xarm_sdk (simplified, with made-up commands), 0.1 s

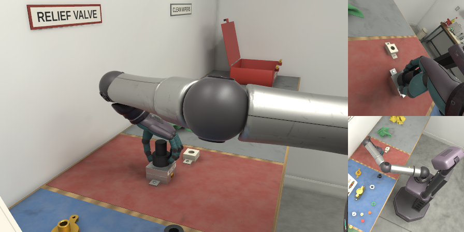R 608 -47 61, 2 0 -100, -76 -64 -2, 41, tips 13 19 124, 21 74 125, 3 77 125, -12 70 121, -28 71 110. Camera 201 579 461, 47 -81 -35, -86 -50 0
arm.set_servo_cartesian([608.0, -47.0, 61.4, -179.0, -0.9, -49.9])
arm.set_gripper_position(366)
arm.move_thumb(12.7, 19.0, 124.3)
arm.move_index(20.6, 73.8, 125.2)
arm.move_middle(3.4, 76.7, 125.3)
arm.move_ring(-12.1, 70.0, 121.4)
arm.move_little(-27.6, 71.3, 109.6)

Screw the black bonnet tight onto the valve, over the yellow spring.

arm.set_servo_cartesian([604.7, -47.7, 61.7, -180.3, 0.0, -67.9])
arm.set_gripper_position(237)
arm.move_thumb(15.9, 40.0, 119.3)
arm.move_index(20.2, 62.8, 123.1)
arm.move_middle(3.9, 69.2, 124.3)
arm.move_ring(-12.1, 67.8, 121.4)
arm.move_little(-27.6, 71.2, 109.6)
